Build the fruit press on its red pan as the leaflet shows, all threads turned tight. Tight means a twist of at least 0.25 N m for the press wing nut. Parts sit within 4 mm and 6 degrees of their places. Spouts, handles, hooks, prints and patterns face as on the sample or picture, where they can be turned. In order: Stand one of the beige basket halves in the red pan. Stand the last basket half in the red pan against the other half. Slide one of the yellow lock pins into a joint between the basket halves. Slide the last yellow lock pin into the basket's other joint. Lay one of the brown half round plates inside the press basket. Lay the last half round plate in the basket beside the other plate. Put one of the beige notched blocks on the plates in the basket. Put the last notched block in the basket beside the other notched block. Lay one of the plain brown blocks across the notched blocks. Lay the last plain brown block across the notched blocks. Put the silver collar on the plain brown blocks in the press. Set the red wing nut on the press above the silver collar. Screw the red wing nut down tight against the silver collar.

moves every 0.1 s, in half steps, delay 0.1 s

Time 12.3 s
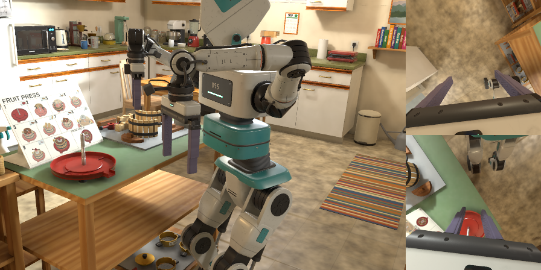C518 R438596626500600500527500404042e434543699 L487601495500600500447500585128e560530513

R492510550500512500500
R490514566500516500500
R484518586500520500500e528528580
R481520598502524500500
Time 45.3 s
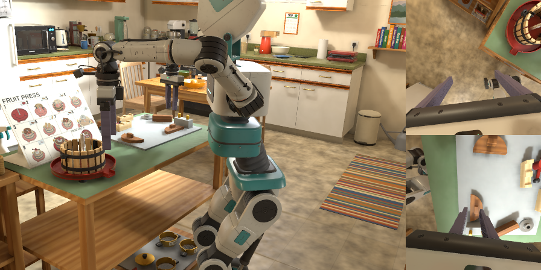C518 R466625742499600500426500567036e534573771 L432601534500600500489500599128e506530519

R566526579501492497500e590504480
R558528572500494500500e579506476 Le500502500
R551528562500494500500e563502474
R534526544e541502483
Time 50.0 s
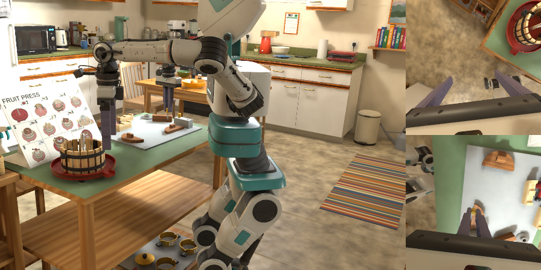C518 R459625725500600500418500558015e517572771 L432601534500600500489500599128e506531519

R444492409498498501500
R444492409e397492456
R442494410501498502500e400488448
R442494410501496502500
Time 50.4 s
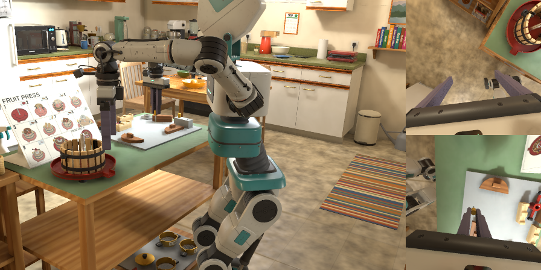C518 R447623705501600500418501557015e491572763 L432601534500600500489500599128e506531519

R441494408
R441494408498498501500
R442494410
R442496410499498503500
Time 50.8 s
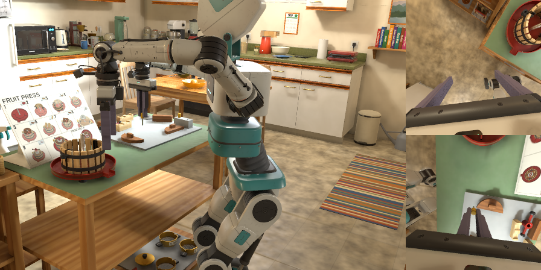C518 R434622685501600501417501555015e471570748 L432601534500600500489500599128e506531519

R442496410499496503500
R442496410
R442496410499498503500
R441498408499498503500
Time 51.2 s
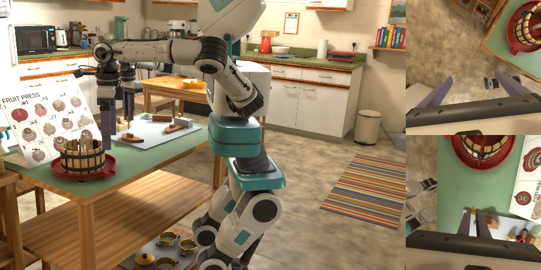C518 R421621665501600500416501554015e457569728 L432601534500600500489500599128e506531519

R441498408
R440500411499498503500
R445502417499496503500
R450504426
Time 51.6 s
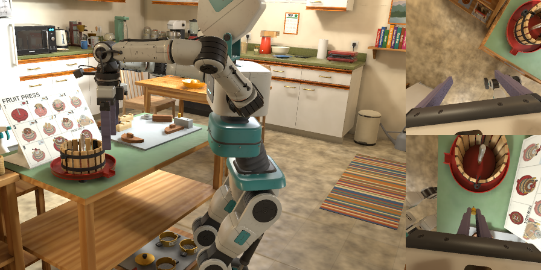C518 R409620645501600501415501553015e450567705 L432601534500600500489500599128e506531519

R462506447
R476508469
R488506488
hold
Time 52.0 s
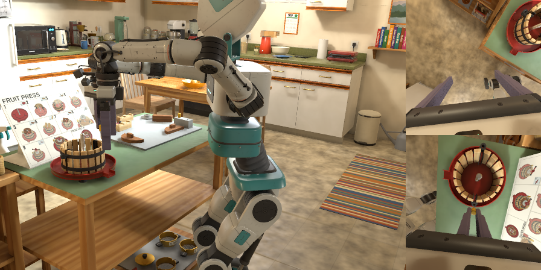C518 R401622633500600500414500552015e450566688 L432601534500600500489500599128e506531519

hold
hold
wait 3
R500508500
R500520500
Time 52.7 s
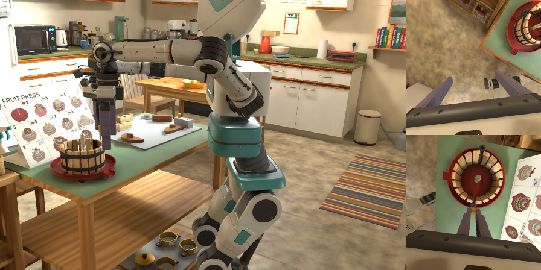C518 R400622632500600500414500552015e450566688 L432601534500600500489500599128e506531519

R500528500
R500530500
R500530500
R500530500
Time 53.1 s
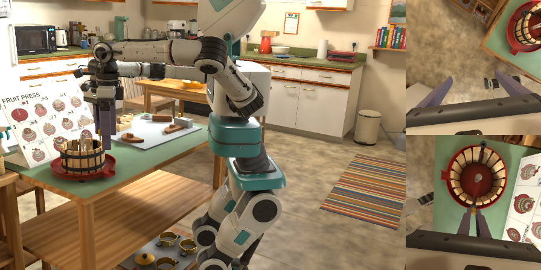C518 R400628632500600500414500552015e449569688 L432601534500600500489500599128e506531519

R500526500
R500520500
R500510500
hold
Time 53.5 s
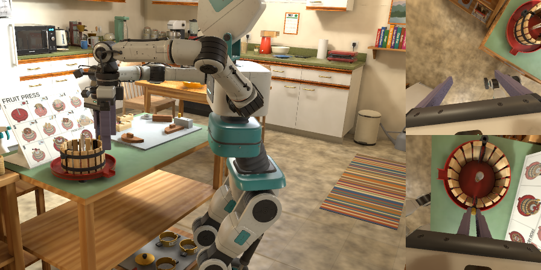C518 R400633632500600500414500552015e449572689 L432601534500600500489500599128e506531519

hold
hold
hold
R500500500500500500513
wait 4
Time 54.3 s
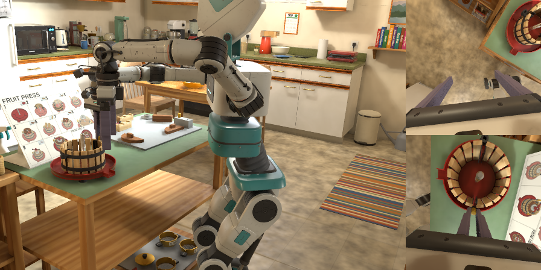C518 R400634632500600500414500552024e449572689 L432601534500600500489500599128e506531519

hold
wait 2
R500486500
R501472502
R505464511
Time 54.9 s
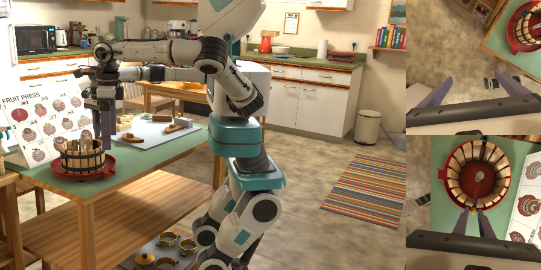C518 R400633632500600500414500552028e449571689 L432601534500600500489500599128e506531519

R511466523
R525474548
R537482573499502498500
R545490589
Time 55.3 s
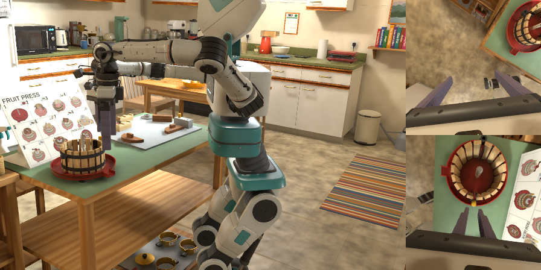C518 R403625638500600500414500552028e449568697 L432601534500600500489500599128e506531519

R550496596501502497508
R553500597
R550502596499502498500e536502600
R551502598e547498599
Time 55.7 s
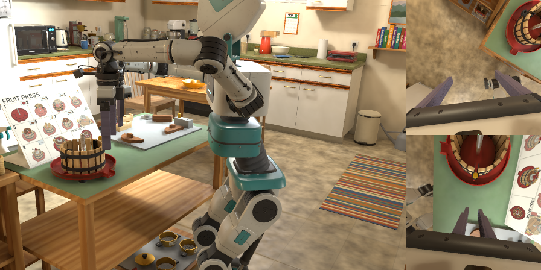C518 R413624658500600500415500553028e454569720 L432601534500600500489500599128e506531519

R553504597501502497500e554502594
R551504598502502499500
R551504598502502499500
R551506598501502497500
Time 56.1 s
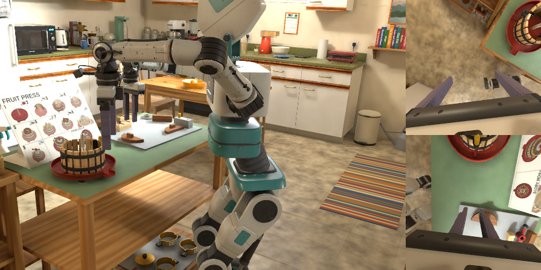C518 R424624679499600500416499554036e466570742 L432600534500600500489500599128e506531519

R550506596501504497500
R550508596
R550508596
R550508596501502497500
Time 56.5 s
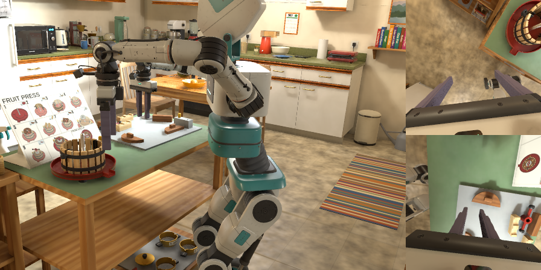C518 R436626701499600500417500556036e483572758 L432601534500600500489500599128e506531519

R549508594
R549508594500502500500
R550508596500502500500
R550508596
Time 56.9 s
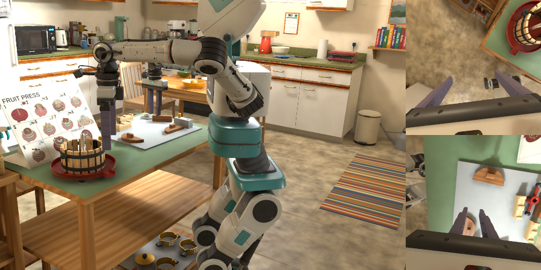C518 R446628722500600500418500557036e505573768 L432601534500600500489500599128e506531519

R550510596502502499500
R548512597502504499500
R547512595
R549512594e576502497
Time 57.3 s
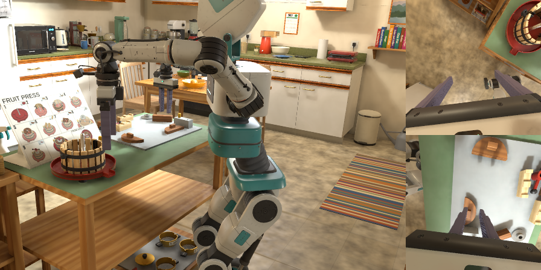C518 R457630743500600500419500559036e527572772 L432601534500600500489500599128e506531519

R549514594502502499500
R545514589500504500500
R540516579
R528516555
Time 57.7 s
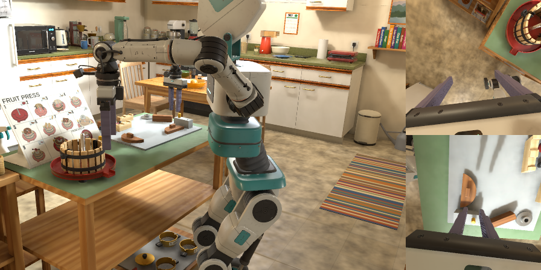C518 R468633763500600499420500560036e543572770 L432601534500600500489500599128e506531519

R518512533
R508506516
R502502504
hold
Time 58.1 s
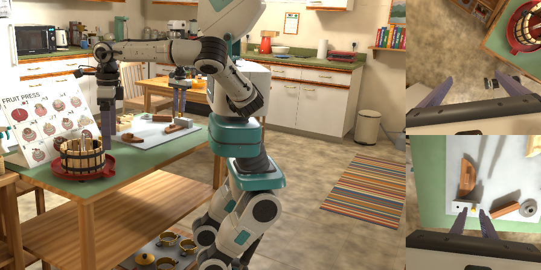C518 R472635772500600499420500560036e548572769 L432601534500600500489500599128e506531519

hold
hold
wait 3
R497500499
hold
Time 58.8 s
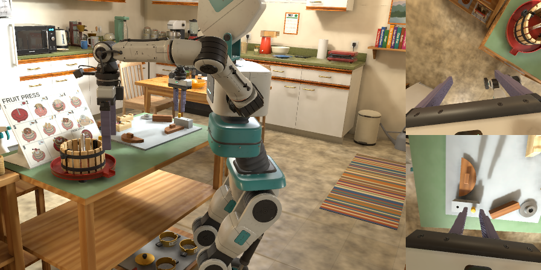C518 R472635772500600500420500560036e548572769 L432601534500600500489500599128e506531519

R500500500
hold
hold
R498508501
R498516501502502499500e496506502
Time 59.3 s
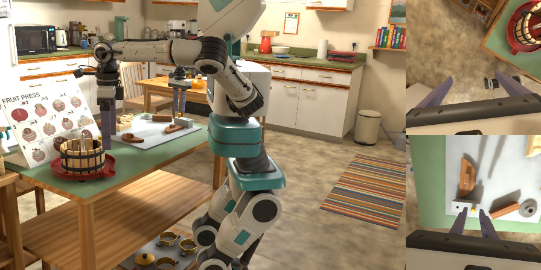C518 R472636772500600500420500560036e547572769 L432601534500600500489500599128e506531519

R500526500
R500530500
R501528502
R500518500
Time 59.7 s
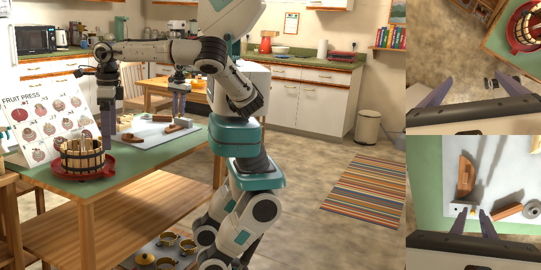C518 R472641772500600501421500561036e547572769 L432601534500600500489500599128e506531519

R500508500
hold
R500500500
R500500500500500500464
hold
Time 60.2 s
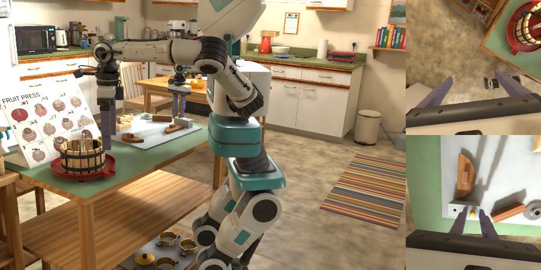C518 R472643772500600501421500561036e547572769 L432601534500600500489500599128e506531519

hold
hold
hold
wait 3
R500488500
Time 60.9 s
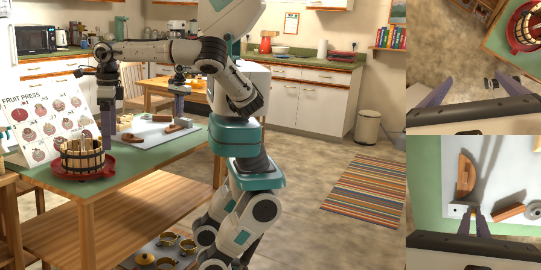C518 R472643772500600500421500561015e547572769 L432601534500600500489500599128e506531519

R500474500
R500454500
R500444500
R500452500e492504502
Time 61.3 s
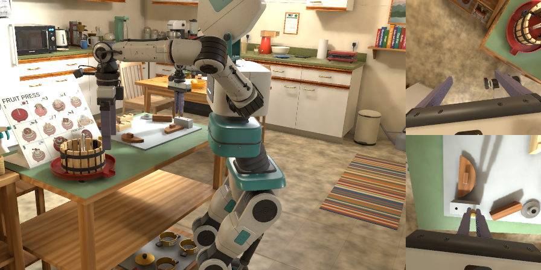C518 R472637772500600500421500561015e547572769 L432601534500600500489500599128e506531519

R500466500e492506502
R500482500
hold
hold
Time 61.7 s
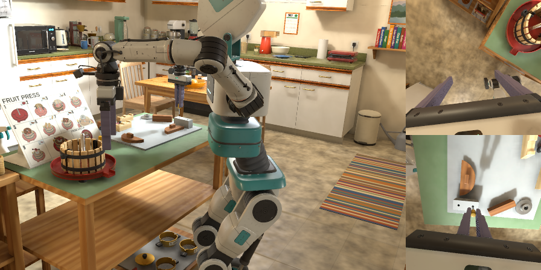C518 R472629772500600501421500561015e546572769 L432601534500600500489500599128e506531519

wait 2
B500500501
B500500506
B500500517
B500500530
R497500499 L501500497 B500500541
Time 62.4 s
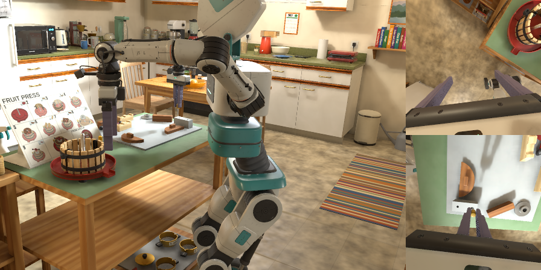C518 R469630770500600500419500559015e543572769 L435601531500600500487500599128e509531518

R497500497 B500500551
L502500499 B500500560
L502500499 B500500567
L501500498 B500500571
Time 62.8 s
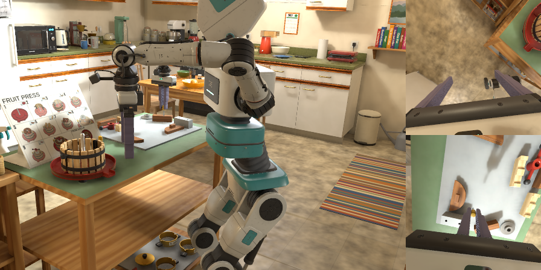C518 R449630757500600500411500546015e523572767 L452601516500600500472500596128e527531513

B500500574
B500500576
B500500575
B500500571
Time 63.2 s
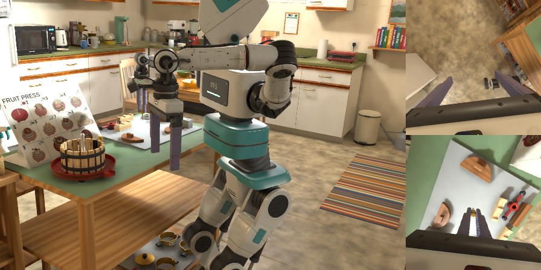C518 R424630732500600501403500525015e494572759 L481601497500600500451500587128e555531512

B500500566
B500500559
B500500550
B500500540
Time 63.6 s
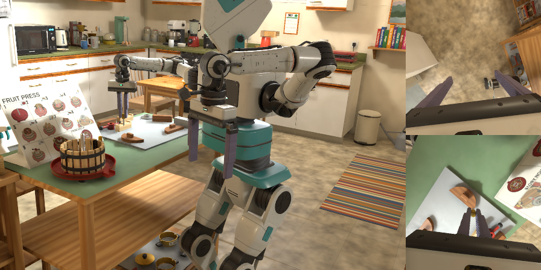C518 R407630705500600501400500505015e469572745 L511601487500600500434500575128e580531517

L498500502 B500500530
R500500502 B500500518
R501500504 L498500501
hold
